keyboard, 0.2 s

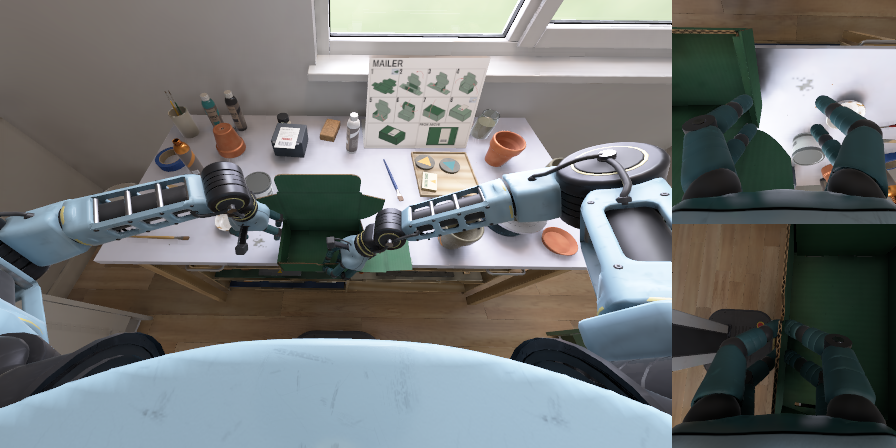R -11 593 209, -57 82 -9, -7 6 100, 0, tips 18 -6 131, 19 6 129, -19 6 127, -19 -7 131. L -195 514 283, -4 98 18, -100 -4 1, 65, tips 18 40 131, 19 -41 131, -19 -41 131, -19 40 131. Base. Head 1 60. Camera 1394, 0 86 50, 100 0 0

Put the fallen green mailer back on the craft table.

R> d1 f5 L> d36 f2 w4 j1
